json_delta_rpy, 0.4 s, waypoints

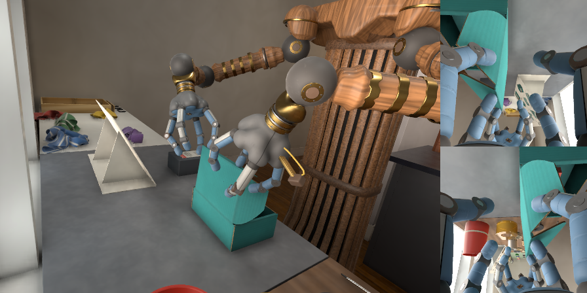R 682 -56 1082, 5 54 -84, -65 66 38, 83, tips 0 -51 179, 50 -3 179, 1 52 179, -51 0 179. L 690 170 1082, 1 -54 -84, 70 61 -38, 83, tips 0 51 179, 50 4 178, 1 -52 179, -51 0 179. Base. Camera 1061 598 1323, -57 -77 -29, -82 56 11

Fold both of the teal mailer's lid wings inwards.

{"right": {"position": {"x": -8.7, "y": 10.6, "z": -2.1}, "rotation": {"roll": 0.3, "pitch": 0.0, "yaw": -13.6}, "grip": 0.40, "index": {"index_x": 1.1, "index_y": 6.1, "index_z": -0.1}, "middle": {"middle_x": -4.2, "middle_y": -5.9, "middle_z": -0.6}, "ring": {"ring_x": -0.1, "ring_y": 0.0, "ring_z": -0.1}}, "left": {"position": {"x": -9.3, "y": -9.8, "z": -1.2}, "rotation": {"roll": -0.4, "pitch": -0.1, "yaw": 13.3}, "grip": 0.41, "thumb": {"thumb_x": 0.0, "thumb_y": -0.8, "thumb_z": 0.0}, "index": {"index_x": 1.5, "index_y": -6.8, "index_z": 0.3}, "middle": {"middle_x": -2.0, "middle_y": 3.0, "middle_z": 0.0}, "ring": {"ring_x": -0.1, "ring_y": 0.0, "ring_z": -0.1}}, "base": {"forward": 0.0, "left": -0.1, "turn_left": -0.1}}
